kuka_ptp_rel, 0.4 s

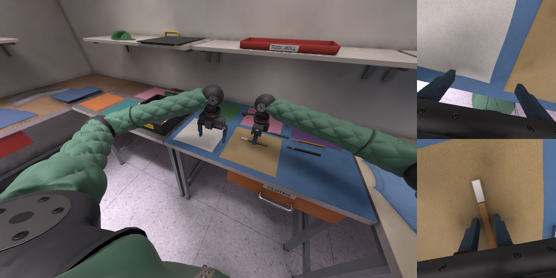R joints 79 24 -82 100 80 -95 -13, 745 39 778, 0 0 -100, 100 -5 0, 26. L joints 63 54 -59 126 82 -106 67, 620 234 831, 0 0 -100, 0 -100 0, 110. Torso joints 501. Base. Camera 140 37 1268, 69 31 -66, 41 -91 0

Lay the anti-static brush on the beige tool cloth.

R: PTP_REL {A1 1.70, A2 1.31, A3 1.84, A4 0.84, A5 2.28, A6 -2.04, A7 -0.79}
R: GRIP(32.7)
